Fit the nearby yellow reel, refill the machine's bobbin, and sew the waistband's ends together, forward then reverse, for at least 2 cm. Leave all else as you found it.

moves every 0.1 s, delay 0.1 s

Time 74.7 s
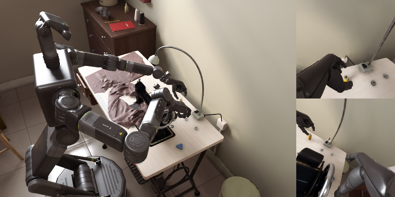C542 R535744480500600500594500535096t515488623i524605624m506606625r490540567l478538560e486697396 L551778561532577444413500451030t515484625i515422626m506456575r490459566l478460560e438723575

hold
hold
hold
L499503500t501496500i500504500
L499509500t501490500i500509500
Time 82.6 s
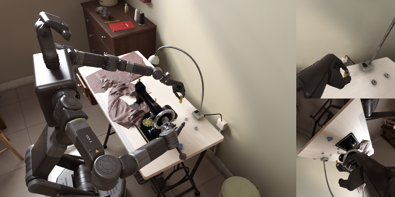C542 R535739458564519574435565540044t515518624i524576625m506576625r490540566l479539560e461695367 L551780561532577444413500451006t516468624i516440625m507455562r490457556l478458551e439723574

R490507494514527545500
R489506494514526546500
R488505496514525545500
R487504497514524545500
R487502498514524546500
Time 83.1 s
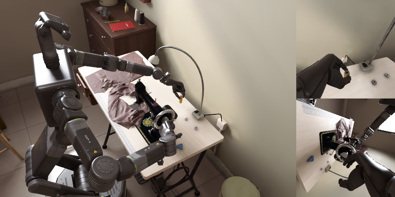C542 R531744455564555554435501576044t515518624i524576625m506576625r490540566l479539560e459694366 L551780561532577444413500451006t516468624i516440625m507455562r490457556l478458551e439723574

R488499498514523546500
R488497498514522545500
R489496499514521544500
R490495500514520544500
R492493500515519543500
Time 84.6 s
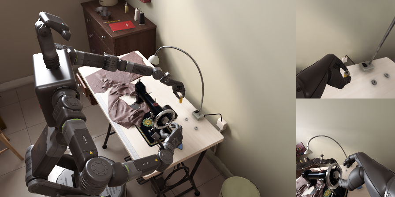C542 R522735452473540588591479537044t515518624i524576625m506576625r490540566l479539560e454692362 L551780561532577444413500451006t516468624i516440625m507455562r490457556l478458551e439723574

R505493495511509523500
R505495495510508521500
R504495495509507519500
R504495496508506516500
R503496496507505513500
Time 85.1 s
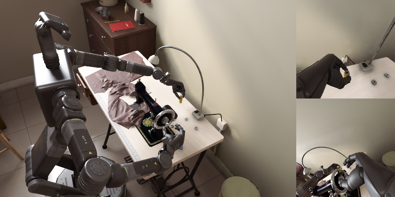C542 R525731450476513596597511523044t515518624i524576625m506576625r490540566l479539560e453692362 L551780561532577444413500451006t516468624i516440625m507455562r490457556l478458551e439723574

R503497497506504511500
R502497498505503509500
R501497499503502506500
R500498499502501504500
hold
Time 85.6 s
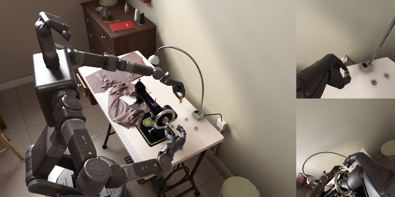C542 R527730448481501598595525518044t515518624i524576625m506576625r490540566l479539560e452691362 L551780561532577444413500451006t516468624i516440625m507455562r490457556l478458551e439723574

hold
hold
B498497505
B495489519
B490477537
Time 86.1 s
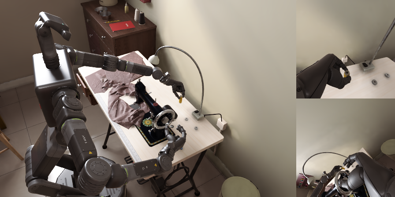C542 R528730450479500598594526520044t515518624i524576625m506576625r490540566l479539560e454691361 L549780563533577445414500449006t516468624i516440625m507455562r490457556l478458551e437723573

B486467552
B484460562
B483458566
B484459564
B486465556
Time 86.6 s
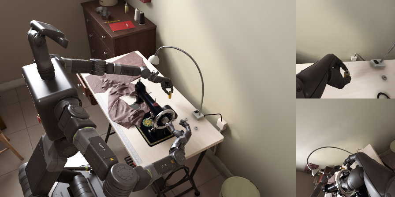C542 R533730457458499591588526540044t515518624i524576625m506576625r490540566l479539560e481691356 L530780572544577454427501432006t516468624i516440625m507455562r490457556l478458551e417723560

B489473544
B493484527
hold
hold
hold
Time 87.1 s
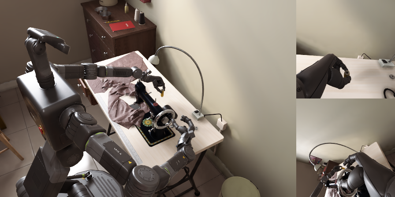C542 R534730462450500587584526548044t515518624i524576625m506576625r490540566l479539560e491691356 L521780576548577457433500425006t516468624i516440625m507455562r490457556l478458551e410723553

hold
hold
hold
hold
hold
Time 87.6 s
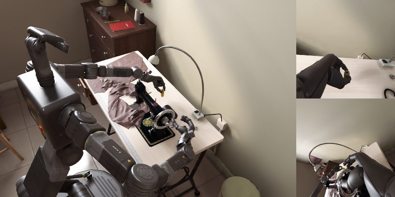C542 R535730462450500587584526548044t515518624i524576625m506576625r490540566l479539560e491691356 L521780576548577458433500425006t516468624i516440625m507455562r490457556l478458551e410723553

hold
R496501506 L497492496500501500500
R492505512 L495483490500502500500
R487510523 L491469481500504500500
R484513529 L486460475500506500500
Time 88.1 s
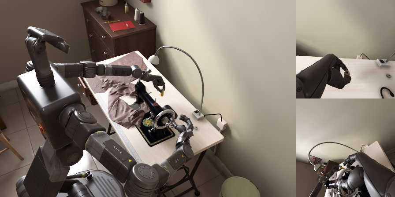C542 R533731465450500587584526548044t515518624i524576625m506576625r490540566l479539560e492692357 L520776574547577457432500427006t516468624i516440625m507455562r490457556l478458551e408722556

R485512527 L484453470500507500500
R489508518 L484452468499508500500
R494503509 L486451464499508500500e484483516
L487454462499507500500e490483513
L490456459500507500500
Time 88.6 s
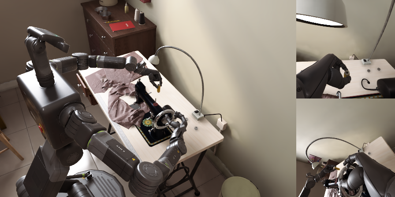C542 R528736475450500587584526548044t515518624i524576625m506576625r490540566l479539560e495697362 L513750555541577451423500436006t516468624i516440625m507455562r490457556l478458551e395714569

L491461457500506500500
L494462453500506500500
L495464452499505500500
L496465450499505500500
L495466451500505500500e515486496
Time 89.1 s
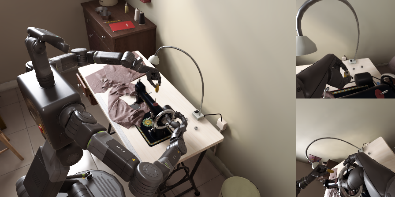C542 R528736475450500587584526548044t515518624i524576625m506576625r490540566l479539560e495697362 L510734534537577447418500443006t516468624i516440625m507455562r490457556l478458551e396709569

L495466451500505500500e518484494
L496467452500505500500e520484492
L496473459499505500500
L497481469
R498499501 L497493482500502500500
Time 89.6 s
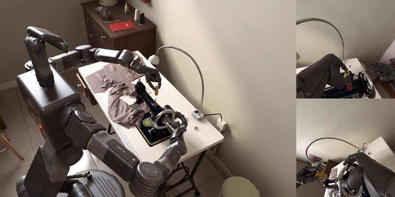C542 R528736475450500587584526548044t515518624i524576625m506576625r490540566l479539560e495697362 L508719511532577445414500449006t516468624i516440625m507455562r490457556l478458551e405703566

L498503491
L498506498
Lt502490497i500509497
hold
hold
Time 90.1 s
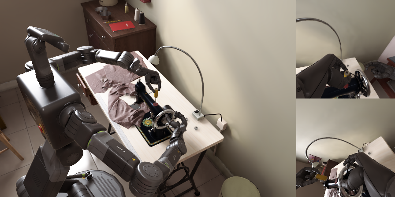C542 R528736475450500587584526548044t515518624i524576625m506576625r490540566l479539560e496697362 L508719507532577444413500450006t516468624i516440625m507455562r490457556l478458551e407703565

hold
hold
R499499500 L498500501
hold
L499499501
hold
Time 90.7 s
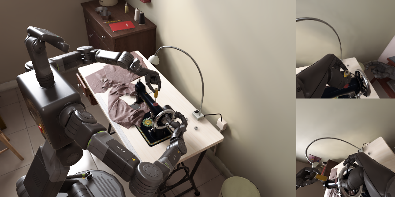C542 R528736475450500587584526548044t515518624i524576625m506576625r490540566l479539560e496697362 L508720507532577444413500450006t517468624i515439625m507455562r490457556l478458551e407703565

R499498500
L498499500
L498500499
L498502498
L498505498
L498508499t500490497i502510497
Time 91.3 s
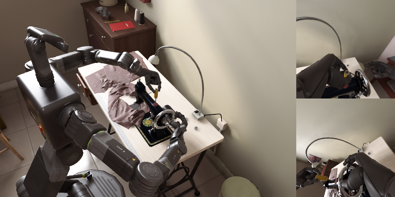C542 R528736475450500587584526548044t515518624i524576625m506576625r490540566l479539560e496697362 L508721506532577444413500450006t517468624i515439625m507455562r490457556l478458551e407704565

L498514499500500499500
L497520500500500498500
L497522500500500497500
L497520500501500497500
L498514500
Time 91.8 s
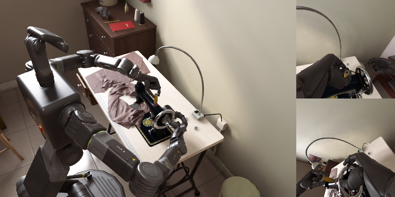C542 R528736475450500587584526548044t515518624i524576625m506576625r490540566l479539560e496697362 L508729506534576444413502451006t516468624i516439625m507455562r490457556l478458551e405709564

L498506500
hold
hold
hold
Lt500495499i500505499
Lt499500500i500501500
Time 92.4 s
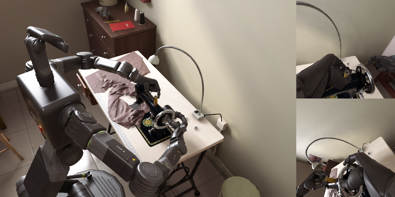C542 R528736475450500587584526548044t515518624i524576625m506576625r490540566l479539560e496697362 L508732506534576445413504451006t516468624i516439625m507455562r490457556l478458551e404712564

Lt500501500i500499500
Lt500502500i500499500
Lt500502500i500498500
Lt500503500i500497500
Lt500503500i500496500m500500501
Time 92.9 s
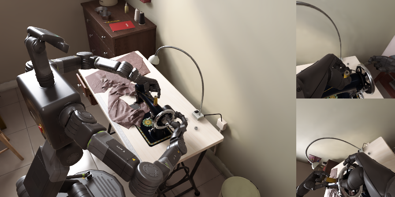C542 R528736475450500587584526548044t515518624i524576625m506576625r490540566l479539560e496697362 L508732506534576445413504451010t515471624i516437626m507455562r490457556l478458551e404712564

Li500496500m500500502r500501502l500500503
Lt500502500m500502507r500502506l500501504
Lm500501508r500502504l501502506
Li499499500m500501508r500501506l501501503
Lm500501504r500501505l500500502
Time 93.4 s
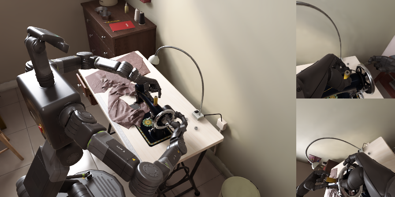C542 R528736475450500587584526548044t515518624i524576625m506576625r490540566l479539560e496697362 L508732506534576445413504451015t515474624i516432626m507456571r490459561l478460556e404712564

L498495502m500500502r500501505l500500502e500495503
L496487504m500500502r500500502e499491505
L493482507r500500501e496488507
L490480510
L481487517500501500500l501501501
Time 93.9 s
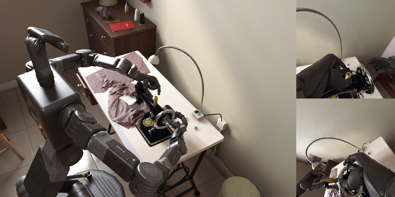C542 R528736475450500587584526548044t515518624i524576625m506576625r490540566l479539560e496697362 L506727509535576445413504451015t515474624i515432626m507457574r490460566l478460558e402708566

L470496525501502500500
L461503532502503500500
L456506535502503501500
L453507536502503501500e446493519
L453508537502503501500e443491516
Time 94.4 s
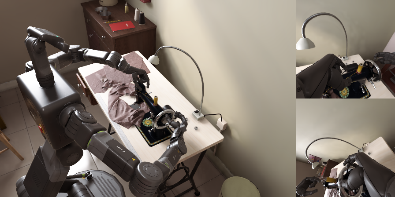C542 R528736475450500587584526548044t515518624i524576625m506576625r490540566l479539560e496697362 L489727522532578446411504454015t515474624i515432626m507457574r490460566l479461559e386707574

L454507537502503501500e443490511
L454507536502503501500e444491506
L456510537503504501500e445489503
L460517537503505502500
L470525534504507502500
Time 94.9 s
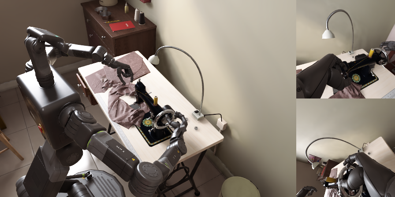C542 R528736475450500587584526548044t515518624i524576625m506576625r490540566l479539560e496697362 L466732541528581448409505459015t515474624i515432626m507457574r490460566l479461559e357702579

L484536529506509503500
L498546522508511503500
L511551516509512503500
L517554513510513503500
L519555512510513503500
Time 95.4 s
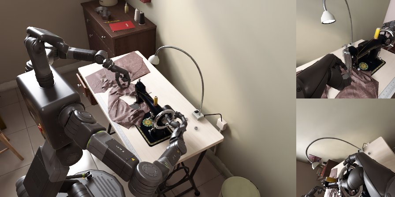C542 R528736475450500587584526548044t515518624i524576625m506576625r490540566l479539560e495697362 L462754554515587454403504476015t515474624i515432626m507457574r490460566l479461559e351705578

L518554511510512503500e534519495
L518554511510512503500
L517551510509510503500
L516549508507508502500
L514539505505505501500
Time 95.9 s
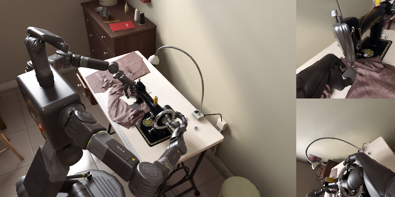C542 R528736475450500587584526548044t515518624i524576625m506576625r490540566l479539560e495697362 L472784560501594467400500498015t515474624i515432626m507457574r490460566l479461559e372719573

L510528502
L506516500
hold
hold
hold
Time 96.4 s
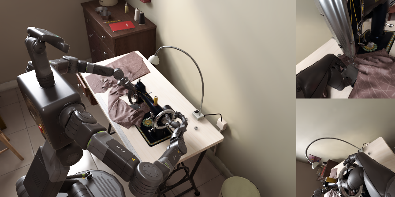C542 R528736475450500587584526548044t515518624i524576625m506576625r490540566l479539560e495697362 L475793560500595469400500500015t515474624i515432626m507457574r490460566l479461559e378724570

L499499501
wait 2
Lt500498500i500504500
Lt500493500i500506500
L499500500500501500500t500496500
Lt500496500i501506500
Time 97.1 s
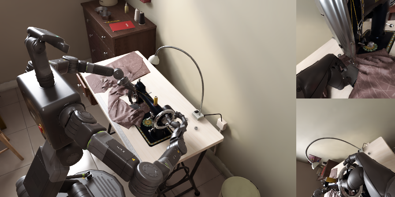C542 R528736475450500587584526548044t515518624i524576625m506576625r490540566l479539560e495697362 L475793561500595469400500500009t515471624i515436626m507457574r490460566l479461559e378724570

Lt500497500i501505500
hold
Lt500497500
Lt500497499i501505498
Lt500499500i499500500
Li499499500
L499500500t499500501
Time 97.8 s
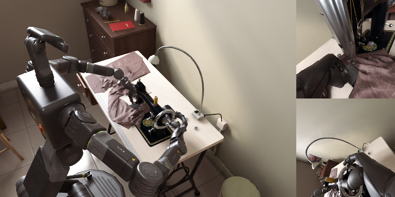C542 R528736475450500587584526548044t515518624i524576625m506576625r490540566l479539560e495697362 L475793561500595469400500501001t516466624i516442625m507457574r490460566l479461559e378724570

L500501499i500499500
L500501499
L500501500
L499501500
L499502500
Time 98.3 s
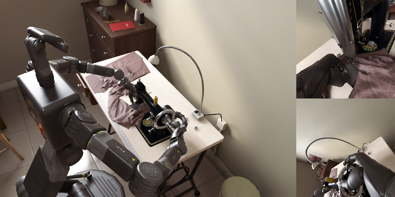C542 R528736475450500587584526548044t515518624i524576625m506576625r490540566l479539560e495697362 L476794560500595469400500501001t515465625i516442625m507457574r490460566l479461559e378724570

L499503500
L500506500
L499508500
L499506500
L498505500
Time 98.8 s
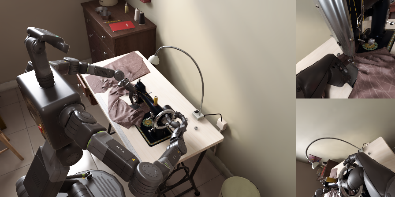C542 R528736475450500587584526548044t515518624i524576625m506576625r490540566l479539560e495697362 L476796561500595469400500501001t516465625i516441625m507457574r490460566l479461559e379725569

L496505504
L493505509
L490504514
L489504517e494498502
L488504518t496501499
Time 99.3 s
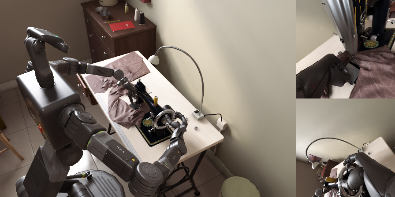C542 R528736475450500587584526548044t515518624i524576625m506576625r490540566l479539560e495697362 L474796564500595469400500501000t517464624i516441625m507457574r490460566l479461559e378726569

L488504518
L489504516t495501500
L491504513
L493504508t499499500i500502500
Lt500495498i501507498m500500498r500499498l500500498
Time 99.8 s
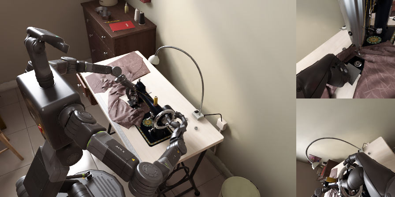C542 R528736475450500587584526548044t515518624i524576625m506576625r490540566l479539560e496697362 L470796572500595469400500501000t516464624i516442625m507457574r490460566l479461559e376725570

L498500499t500494498i501508497m500500497r500500497
L500496497t500496499i501504499m500500497l501500497
L501492496t499505502i499494502m500500502r500500502l500500502
L501490497t499505502m500500502r500500502l500500502
Lr500500502
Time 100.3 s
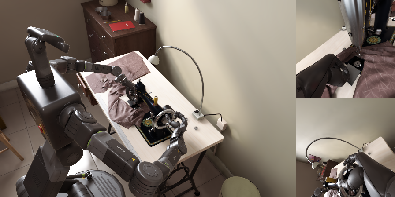C542 R528736475450500587584526548044t515518624i524576625m506576625r490540566l479539560e496697362 L470795571499595469400500501000t516462624i516444625m507457573r490460565l479461558e375724570

Lm500500501l500500501
L499499500
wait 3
L502499495
L506500488
L512502478
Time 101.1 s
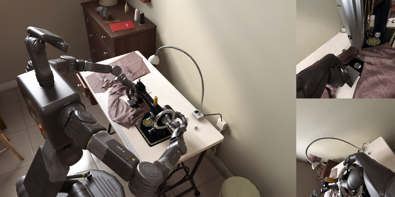C542 R528736475450500587584526548044t515518624i524576625m506576625r490540566l479539560e495697362 L471794569500595469400500501001t515465625i516442626m507457574r490460566l478461559e375724571

L516503471
L515504472e513501496
L511505480e510501496
L504507490e506502497
L500509496
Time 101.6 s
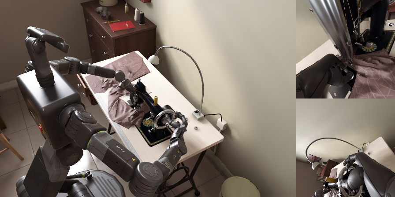C542 R528736475450500587584526548044t515518624i524576625m506576625r490540566l479539560e496697362 L478796558500595469400500501001t515465625i516442626m507457574r490460566l478461559e380725569

L499508500
L499506500
L499503501
hold
hold
hold
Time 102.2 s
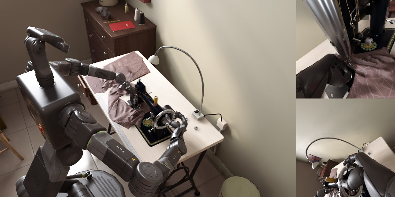C542 R528736475450500587584526548044t515518624i524576625m506576625r490540566l479539560e496697362 L478799557500595469400500501001t516465625i516442626m507457574r490460566l478461559e381726567

Lt499494500i500505500
L498500500
Li501506500
hold
Lt500494498i501507498m500500499r500500499l501500499
Lt501490496i502511495m500500497r500500497l501500497
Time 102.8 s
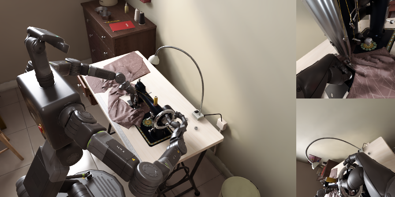C542 R528736475450500587584526548044t515518624i524576625m506576625r490540566l479539560e495697362 L478799557500595469400500501000t515461625i516446626m507457574r490460566l478461559e381726568

L498498500t501488495i502513494
L498494500i502513495m500500497r500500497l501500497
L499489501t501489496i502511496m500500497r500500497l501499498
L499486501t501492498i501507498m500500497l501499498
L499485501t501494498i501506498m500500497r500500497l500500498
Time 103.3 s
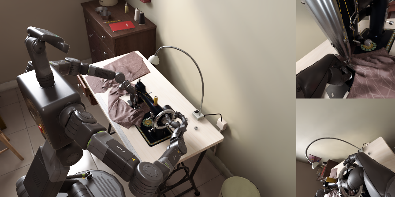C542 R528736475450500587584526548044t515518624i524576625m506576625r490540566l479539560e496697362 L477797557500595469400500501000t514461624i516446626m507457570r490460562l479461556e381725568

L499486502m500500497r500499498l500499498
Lm500499498
L499496501r500498500l500499500
hold
hold
hold
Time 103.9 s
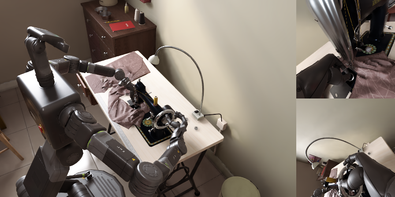C542 R528736475450500587584526548044t515518624i524576625m506576625r490540566l479539560e496697362 L477792558500595469400500501000t514462624i516446626m507456566r490458560l479459554e380723570

L494494501499499500500
L490488501497498501500
L487486500493495502500
L486489497489491504500
L485492497486489505500
L486492496485488505500
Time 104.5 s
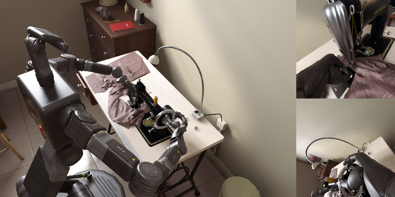C542 R528736475450500587584526548044t515518624i524576625m506576625r490540566l479539560e495697362 L473788557499592461400496494000t514462624i516446626m507456566r490458560l479459554e374721572

L487492496485488505500
L487493496485488505500e488496503
L488493494484488506500
L488493493484488506500
L489493491485488505500
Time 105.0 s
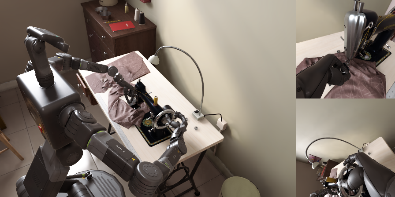C542 R528736475450500587584526548044t515518624i524576625m506576625r490540566l479539560e496697362 L467784554502578438405483475000t514462624i516446626m507456566r490458560l479459554e368720573

L490492490485488505500
L492491486484488505500
L493492485485488506500
L494491483485488506500
L494491482485488505500
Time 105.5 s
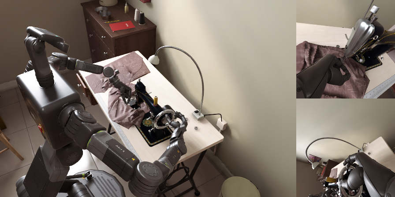C542 R528736475450500587584526548044t515518624i524576625m506576625r490540566l479539560e496697362 L463779547511559420414465462000t514462624i516446626m507456566r490458560l479459554e361720573

L495491480485488505500
L495491479485488505500
L496490479485488505500
L496491479484488505500
L498490479484488505500
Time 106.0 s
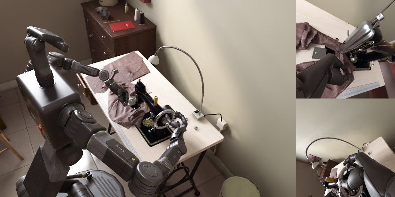C542 R528736475450500587584526548044t515518624i524576625m506576625r490540566l479539560e496697362 L461774536525538411427447457000t514462624i516446626m507456566r490458560l479459554e356719573

L500490479484488505500e498496502
L504488480485489505500
L508487480485488505500
L513486480485488504500
L517485481484488504500
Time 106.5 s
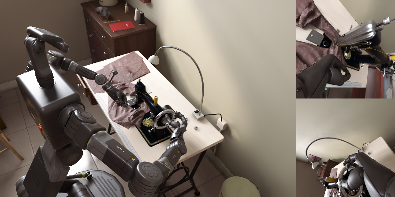C542 R528736475450500587584526548044t515518624i524576625m506576625r490540566l479539560e496697362 L464767525544514411443428460000t514462624i516446626m507456566r490458560l479459554e357717574

L522483482484488504500
L526482483484488504500
L529482482484488503500
L529482482484488504500
L529481483484487504500
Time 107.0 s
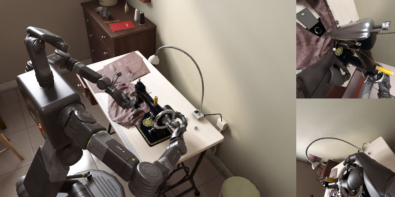C542 R528736475450500587584526548044t515518624i524576625m506576625r490540566l479539560e496697362 L476759516560496420454416470000t514462624i516446626m507456566r490458560l479459554e366718574

L529482483484487504500
L529484479486488503500t501493498i501507498e516545468
L527487476489491502500i501506498e518546462
L521491477493494501500i501507498e515540463
L513496482496497501500i501506498e511528471
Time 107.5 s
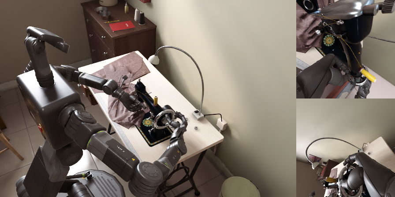C542 R528736475450500587584526548044t515518624i524576625m506576625r490540566l479539560e496697362 L492750506574481436464408484000t514461624i516446626m507456566r490458560l479459554e374738561

L506498490e506515483
Le502506493
hold
hold
hold
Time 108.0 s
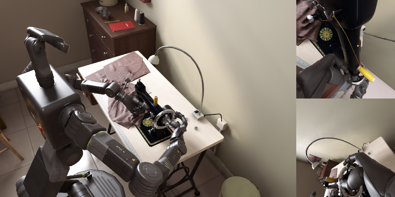C542 R528736475450500587584526548044t515518624i524576625m506576625r490540566l479539560e496697362 L496749501576480439465407487000t514461624i516446626m507456566r490458560l479459554e377745553

L499499499502501500500
L500498498504502501500e505500499
L501497497505503502500
L502497497504503502500e507501496
L502498496
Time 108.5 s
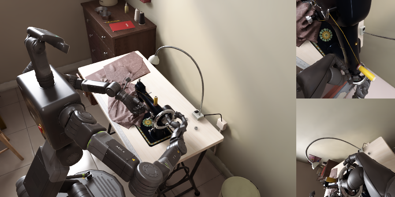C542 R528736475450500587584526548044t515518624i524576625m506576625r490540566l479539560e496697362 L496749501575484436466407483000t514461624i516446626m507456566r490458560l479459554e379745553

L501500496
hold
L500499498
hold
L500498499
